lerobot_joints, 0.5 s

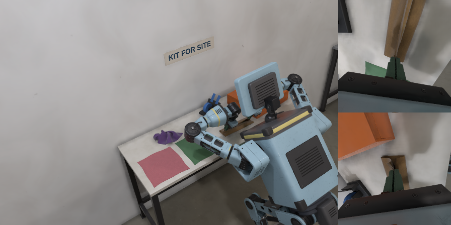R joints 151 34 -89 128 -86 90 3, 445 -104 58, 33 0 -94, -94 -1 -33, 2. L joints 145 33 -83 128 -89 96 4, 446 104 59, 35 1 -94, -94 1 -35, 1. Torso joints 217. Base. Camera -668 1016 1213, 75 -34 -56, -49 -86 -13
{"right_j1.pos": 151.0, "right_j2.pos": 34.1, "right_j3.pos": -89.1, "right_j4.pos": 127.8, "right_j5.pos": -86.4, "right_j6.pos": 90.2, "right_j7.pos": 3.3, "right_grip.pos": 2, "left_j1.pos": 145.3, "left_j2.pos": 33.3, "left_j3.pos": -83.2, "left_j4.pos": 128.1, "left_j5.pos": -89.3, "left_j6.pos": 96.0, "left_j7.pos": 4.1, "left_grip.pos": 1, "t1.pos": 217.1, "forward.pos": 0.0, "left.pos": 0.0, "turn_left.pos": 0.0}

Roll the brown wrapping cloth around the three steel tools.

{"right_j1.pos": 150.8, "right_j2.pos": 33.6, "right_j3.pos": -89.7, "right_j4.pos": 136.2, "right_j5.pos": -88.8, "right_j6.pos": 90.0, "right_j7.pos": 12.2, "right_grip.pos": 5, "left_j1.pos": 146.3, "left_j2.pos": 32.8, "left_j3.pos": -85.1, "left_j4.pos": 136.5, "left_j5.pos": -90.7, "left_j6.pos": 94.9, "left_j7.pos": 12.8, "left_grip.pos": 0, "t1.pos": 214.4, "forward.pos": 0.0, "left.pos": 0.0, "turn_left.pos": 0.0}
